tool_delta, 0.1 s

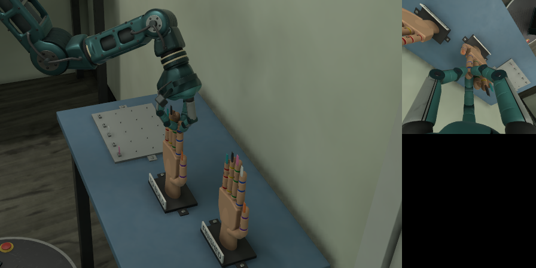R -8 842 1211, 5 100 1, -60 2 80, 8, tips 0 -12 150, 11 6 151, -11 6 151. Base. Camera 1088, 3 58 81, 100 -5 0

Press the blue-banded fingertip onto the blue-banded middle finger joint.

R500501515499501500543t500538468i457473450m543475449 B500500500
